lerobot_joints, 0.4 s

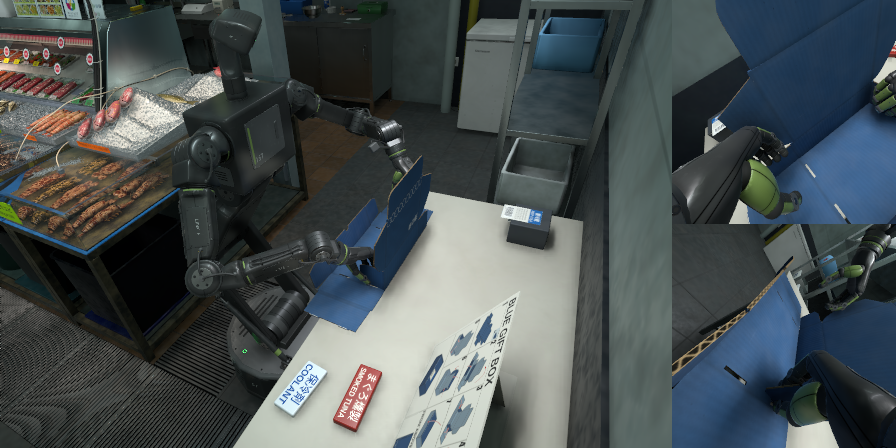R joints 24 36 -41 106 53 -52 -49, 467 -98 19, 44 1 -90, 14 99 8, 0, tips 13 35 125, 21 48 124, 4 52 124, -13 49 122, -28 50 109. L joints 35 50 -39 117 51 -70 39, 468 178 119, -6 -22 -97, -98 22 1, 51, tips 15 -14 124, 21 -79 125, 4 -80 125, -13 -81 122, -27 -82 110. Torso joints 438. Base. Camera 849 -871 870, -42 68 -60, 88 48 -7
{"right_j1.pos": 23.9, "right_j2.pos": 36.4, "right_j3.pos": -41.5, "right_j4.pos": 106.3, "right_j5.pos": 53.4, "right_j6.pos": -51.9, "right_j7.pos": -48.9, "right_grip.pos": 0, "right_thumb_x.pos": 13.3, "right_thumb_y.pos": 34.9, "right_thumb_z.pos": 125.2, "right_index_x.pos": 20.7, "right_index_y.pos": 48.1, "right_index_z.pos": 124.2, "right_middle_x.pos": 4.3, "right_middle_y.pos": 51.6, "right_middle_z.pos": 124.2, "right_ring_x.pos": -13.1, "right_ring_y.pos": 49.2, "right_ring_z.pos": 121.7, "right_little_x.pos": -27.6, "right_little_y.pos": 49.9, "right_little_z.pos": 109.5, "left_j1.pos": 35.2, "left_j2.pos": 49.8, "left_j3.pos": -38.6, "left_j4.pos": 116.8, "left_j5.pos": 50.6, "left_j6.pos": -70.4, "left_j7.pos": 39.3, "left_grip.pos": 53, "left_thumb_x.pos": 14.9, "left_thumb_y.pos": -13.9, "left_thumb_z.pos": 124.5, "left_index_x.pos": 20.8, "left_index_y.pos": -79.4, "left_index_z.pos": 125.2, "left_middle_x.pos": 4.0, "left_middle_y.pos": -79.5, "left_middle_z.pos": 124.8, "left_ring_x.pos": -12.8, "left_ring_y.pos": -80.9, "left_ring_z.pos": 121.5, "left_little_x.pos": -27.3, "left_little_y.pos": -82.1, "left_little_z.pos": 109.6, "t1.pos": 437.6, "forward.pos": 0.0, "left.pos": 0.0, "turn_left.pos": 0.0}

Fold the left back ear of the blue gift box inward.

{"right_j1.pos": 23.7, "right_j2.pos": 35.9, "right_j3.pos": -42.1, "right_j4.pos": 104.4, "right_j5.pos": 53.6, "right_j6.pos": -51.5, "right_j7.pos": -49.9, "right_grip.pos": 0, "right_thumb_x.pos": 15.3, "right_thumb_y.pos": 45.0, "right_thumb_z.pos": 122.8, "right_index_x.pos": 20.9, "right_index_y.pos": 47.8, "right_index_z.pos": 124.2, "right_middle_x.pos": 4.3, "right_middle_y.pos": 51.7, "right_middle_z.pos": 124.2, "right_ring_x.pos": -12.2, "right_ring_y.pos": 48.0, "right_ring_z.pos": 120.9, "right_little_x.pos": -27.7, "right_little_y.pos": 49.6, "right_little_z.pos": 109.4, "left_j1.pos": 32.6, "left_j2.pos": 52.1, "left_j3.pos": -33.9, "left_j4.pos": 97.8, "left_j5.pos": 68.0, "left_j6.pos": -57.6, "left_j7.pos": 20.1, "left_grip.pos": 53, "left_thumb_x.pos": 14.9, "left_thumb_y.pos": -14.1, "left_thumb_z.pos": 123.7, "left_index_x.pos": 20.8, "left_index_y.pos": -79.3, "left_index_z.pos": 125.2, "left_middle_x.pos": 4.1, "left_middle_y.pos": -80.3, "left_middle_z.pos": 125.8, "left_ring_x.pos": -12.8, "left_ring_y.pos": -80.7, "left_ring_z.pos": 121.5, "left_little_x.pos": -27.3, "left_little_y.pos": -82.1, "left_little_z.pos": 109.5, "t1.pos": 437.2, "forward.pos": 0.0, "left.pos": 0.0, "turn_left.pos": 0.0}
